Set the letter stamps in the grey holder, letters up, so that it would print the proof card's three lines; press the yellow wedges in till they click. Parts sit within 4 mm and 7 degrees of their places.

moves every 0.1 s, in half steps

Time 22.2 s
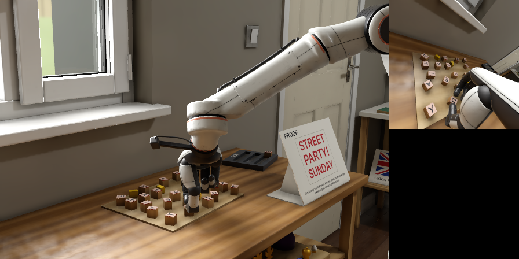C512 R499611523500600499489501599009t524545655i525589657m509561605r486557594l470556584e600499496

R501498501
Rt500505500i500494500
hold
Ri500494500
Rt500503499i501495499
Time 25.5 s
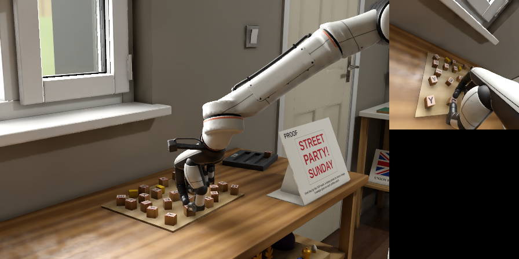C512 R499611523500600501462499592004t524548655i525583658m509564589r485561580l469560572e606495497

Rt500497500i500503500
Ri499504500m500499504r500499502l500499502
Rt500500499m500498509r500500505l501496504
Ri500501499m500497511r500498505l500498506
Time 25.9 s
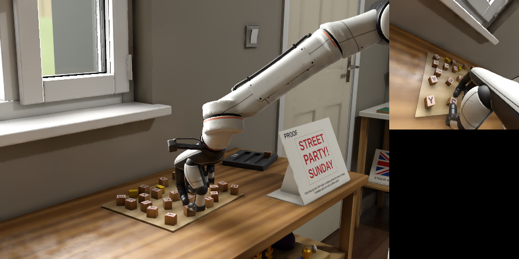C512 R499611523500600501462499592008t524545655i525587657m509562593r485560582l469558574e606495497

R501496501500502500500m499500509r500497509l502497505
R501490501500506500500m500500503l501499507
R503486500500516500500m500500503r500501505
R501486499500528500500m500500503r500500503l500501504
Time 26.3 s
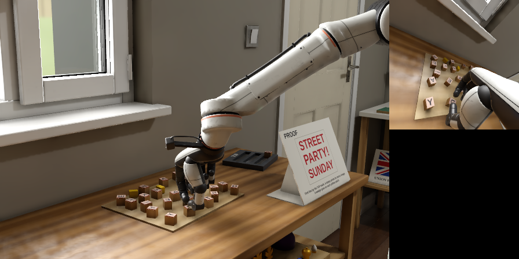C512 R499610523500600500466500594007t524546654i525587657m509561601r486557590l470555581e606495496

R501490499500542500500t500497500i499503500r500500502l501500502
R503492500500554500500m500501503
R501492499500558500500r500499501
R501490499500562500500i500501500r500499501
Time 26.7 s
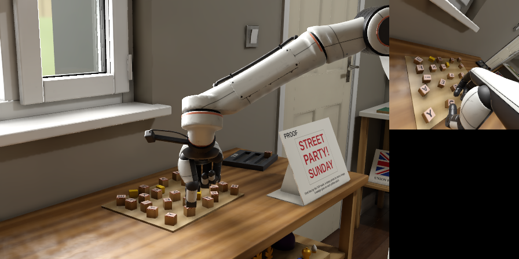C512 R499607523499600500505500600011t524543654i525590657m509562605r486558593l470555584e598501495

R501492499501560499500
R501492501500560497500
R500492500499562499500
R501492499500562500500
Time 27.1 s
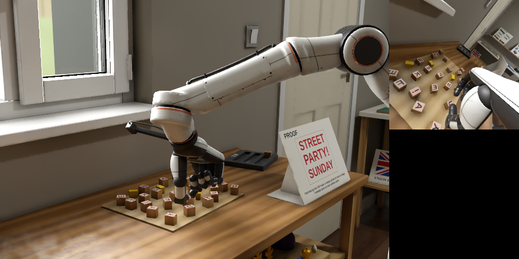C512 R499606523500600501544500590012t524543654i525590657m509562606r486557594l470555584e587511495

R501496499500562500500
R500500497499562499500
R500502497499556499500
R500506497499548499500
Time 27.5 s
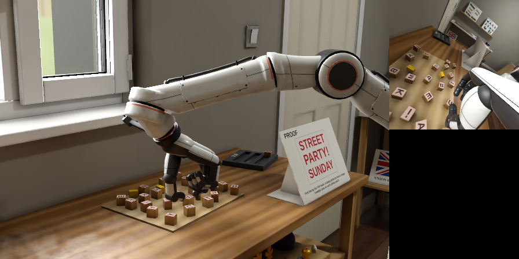C512 R499605521500600501583500556012t524543654i525590657m509562606r486557594l470555584e577524498

R501508501500532500500
R503510503499518501500
R503506500497508500500
hold
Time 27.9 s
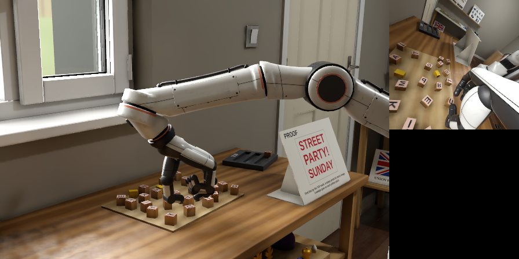C512 R499607521500600500591500541012t524543654i525590657m509562606r486557594l470555584e573530500

R501500501500500500500
hold
R503498500
R504504501
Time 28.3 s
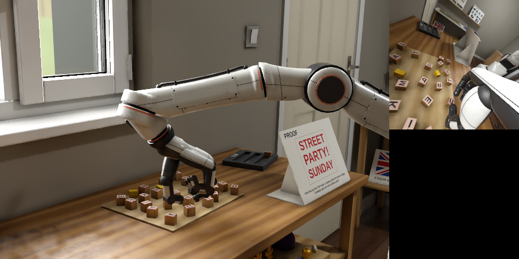C512 R499607521500600500591500541012t524543654i525590657m509562606r486557594l470555584e573530500

R506514503499496501500
R506520506
R503514503500498503500
R503508500
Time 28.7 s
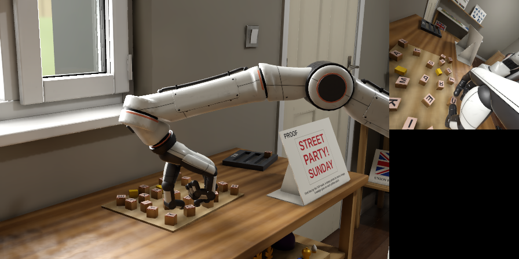C512 R499611522500600500590501543012t524543654i525590657m509562606r486557594l470555584e574529500

hold
hold
hold
Rt500506501i500495500
hold
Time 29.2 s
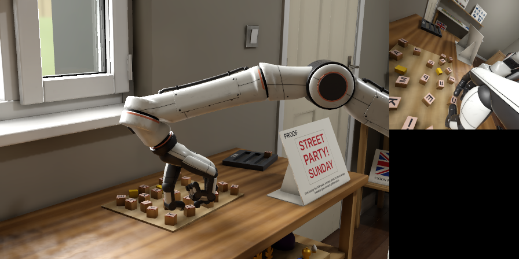C512 R499611522499600500590501543010t524544654i525590657m509562606r486557594l470555584e574529500

Ri501495500
Rt500498499i500499499
Rt501502498i501495498m500500498r500500499l500500499
Rt501505496i501493496m500499495r500500496l500501497
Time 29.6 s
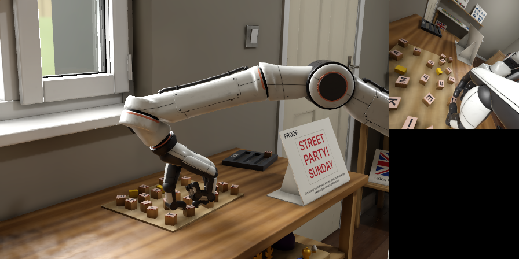C512 R499611522499600500590501543006t524546654i525586656m509562605r486557593l470555584e574529500

R501494501t501504498i501495498l501500496
R501484501t501506498i501494498m500500495r500500496l501501496
R504470501t501507498m500500496r500500496l501501496
R504458501t501508497i501493497m500500496r500501496
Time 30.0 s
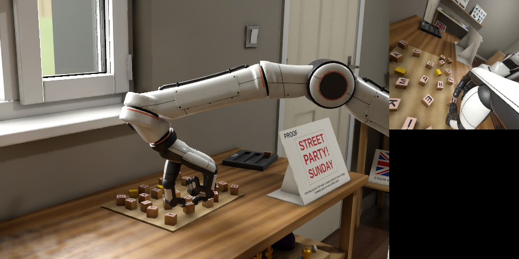C512 R499608522499600500590501543006t524546655i525585657m509561599r486557588l470556579e575528500

R501462501i501492497m500501496r500501497l500501497
R501480501t501509496i502491496r500501497
R503496500t501510496m500501497r500501497l500501498
Ri502490495m500501497r500502498l500501498
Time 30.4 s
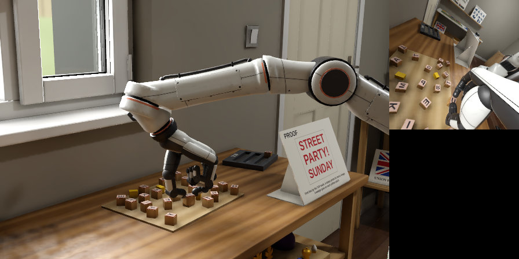C512 R499603522499600500590501543006t525546655i526585657m509562594r486558584l469558576e575527500

Rt501511496i501489495r500502498
R506494508500498500500
R512486519500492500500t501513495i502488494m500501498r499501498l500501499
R522482538499484501500
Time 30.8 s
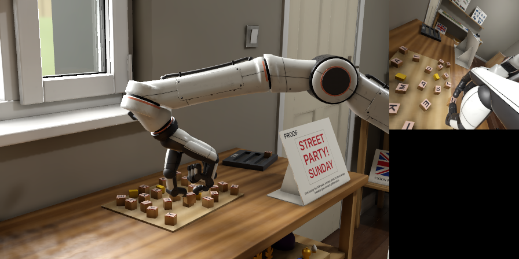C512 R500602523499600500589501545007t525546655i525585657m509563592r486560582l469559574e576525500

R534484560499476501500t501513494m500501498r499501498l500501498
R546488582499466501500
R555492599499456501500
R561494610499450501500
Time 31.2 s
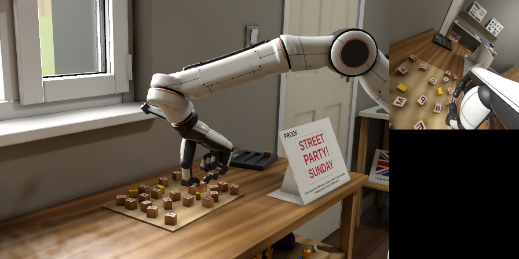C512 R509600540498600498575503566007t524546655i525585657m509564590r485560580l468560573e589509505

R562494612500448503500
R564496613500444503500
R562496612499442501500
R561496610499442501500
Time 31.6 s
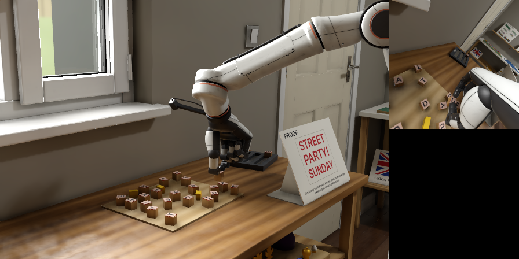C512 R522600565497600494541506591007t524546655i525585657m509564590r485561580l468560572e607495510

R561496613500442503500
R561496613500440503500
R561496613499440501500
R555496605499446501500
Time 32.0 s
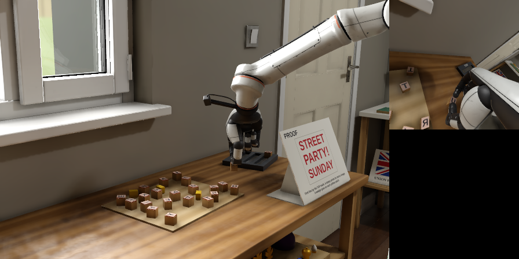C512 R533600586499600491502509600007t524546655i525585657m509564590r485561580l468560572e622489515

R551496595500452503500
R545496584500456503500
R540496577501460501500
R537498571501466501500
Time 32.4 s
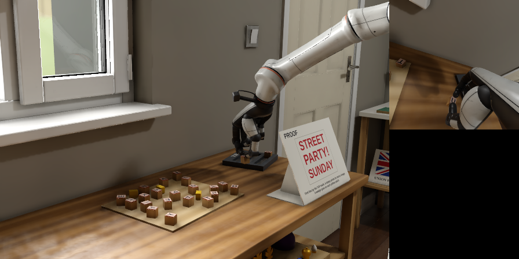C512 R545600607503599489462511592007t524546655i525585657m509564590r485561580l468560572e628489521

R534496566501468501500
R536496567500468500500
R536498567499470501500
R536500570499468501500
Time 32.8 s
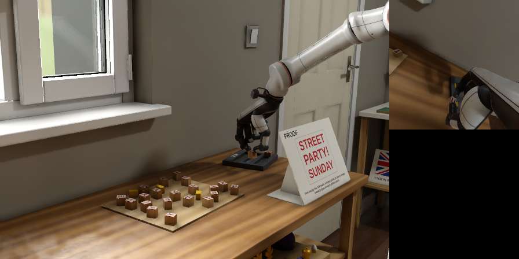C512 R552600622506599489441512580007t524546655i525585657m509564590r485561580l468560572e629491529

R536498570499468501500
R540500577499466499500
R546500585499462499500
R545504584497464500500
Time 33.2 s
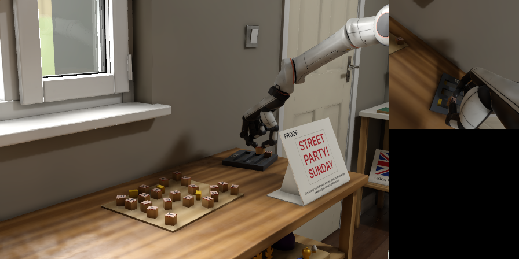C512 R561600639510599490422514561007t524546655i525585657m509564590r485561580l468560572e629498543

R540506574499470501500
R531510554500478500500
R518512531500486500500
R507510513
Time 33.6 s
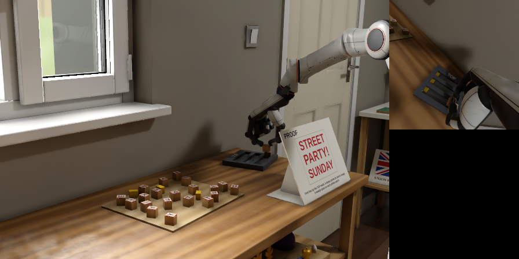C512 R568603652512599491412515545007t524546655i525585657m509564590r485561580l468560572e629506555

R503504503
hold
hold
hold
hold
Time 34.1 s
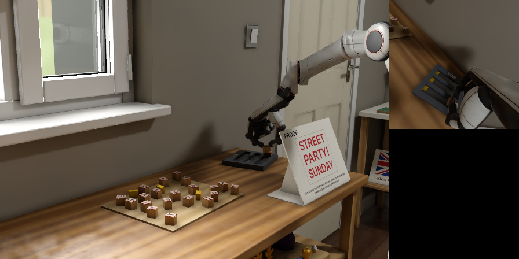C512 R568603652512599491412514545007t524546655i525585657m509564590r485561580l468560572e629507555

hold
R500496497
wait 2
R500498497
hold
R501500496
R503508497
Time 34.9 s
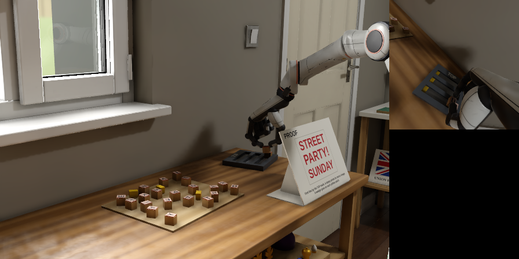C512 R568604652512599491412514545007t524546655i525585657m509564590r485561580l468560572e629507555

R503518497
R503518497
R501512499
R497506500
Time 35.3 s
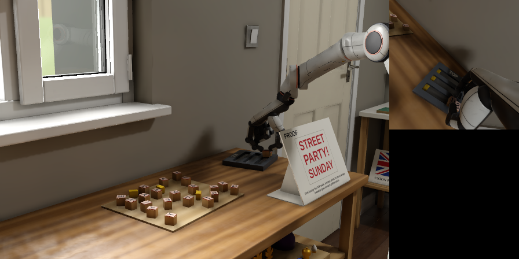C512 R568608652512599491412514545007t524546655i525585657m509564590r485561580l468560572e629507556

R494504500
R499502499503498508500
R506504497506498514500
R508506500507500515500
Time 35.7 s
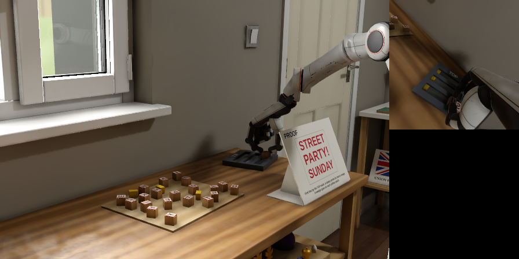C512 R567609652505600494411507545007t524546655i525585657m509564590r485561580l468560572e630507556

R510506501507502513500
hold
R504500498500500503500
hold
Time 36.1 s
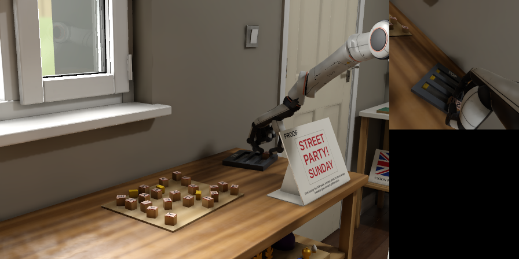C512 R568610653501600496411502545007t525546655i525585657m509564590r485561580l468560572e632505555

hold
Rt500510496i501491496m500500499r500501499
Rt500504499i500497499m500500499r500500499
Rt500499500i500501500m500500501r500499500
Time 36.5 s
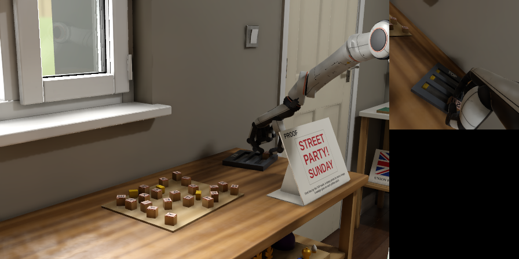C512 R568610653501600496411502545007t524546656i525585657m509564589r485561580l468560572e632506555

Rt500498500m500500501r500500501
Rt500497500i500502500
Rt500499500i500502500
Ri500502500m500499503r500499502l500499502
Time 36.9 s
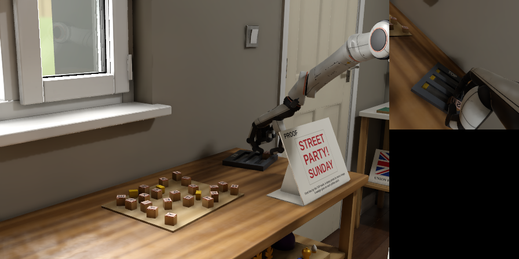C512 R568610653501600496411502545011t524544655i525587657m509564590r486561581l468560572e632506555

Rm500499507r500500505l501498505
R500494497t500501499m499500508r500500506l502496506
R498484496500502500500m499500508r500499506l501499505
R497474489500506500500m500499507r500500505l500501504
